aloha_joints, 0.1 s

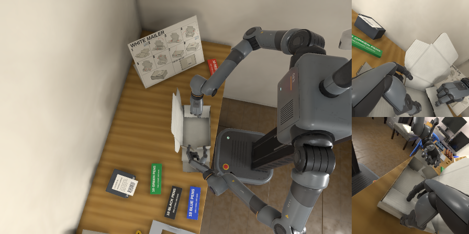R joints 28 42 -58 105 60 -63 -37, 442 -80 67, 1 -22 -98, -3 98 -22, 26, tips 18 14 124, 26 69 124, 6 45 64, -14 43 57. L joints -4 55 -54 97 27 24 94, 422 144 93, 8 -98 -20, -98 -12 15, 40, tips 17 -8 124, 27 -85 125, 6 -44 75, -13 -40 67. Torso joints 802. Base. Camera 486 406 1309, 6 -33 -94, -99 -15 -1
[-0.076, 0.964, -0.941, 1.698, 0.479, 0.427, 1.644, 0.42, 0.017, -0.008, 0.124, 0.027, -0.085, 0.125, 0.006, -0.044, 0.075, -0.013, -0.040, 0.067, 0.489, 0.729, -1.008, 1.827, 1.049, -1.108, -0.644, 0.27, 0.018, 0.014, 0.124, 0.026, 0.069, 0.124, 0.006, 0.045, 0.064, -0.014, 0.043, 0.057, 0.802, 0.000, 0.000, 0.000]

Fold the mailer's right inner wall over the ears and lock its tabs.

[-0.071, 0.944, -0.943, 1.684, 0.476, 0.425, 1.631, 0.41, 0.017, -0.009, 0.124, 0.027, -0.084, 0.125, 0.006, -0.044, 0.075, -0.013, -0.039, 0.067, 0.506, 0.710, -1.033, 1.807, 1.021, -1.127, -0.635, 0.12, 0.021, 0.058, 0.109, 0.023, 0.035, 0.110, 0.006, 0.045, 0.064, -0.013, 0.043, 0.057, 0.802, 0.000, 0.000, 0.000]
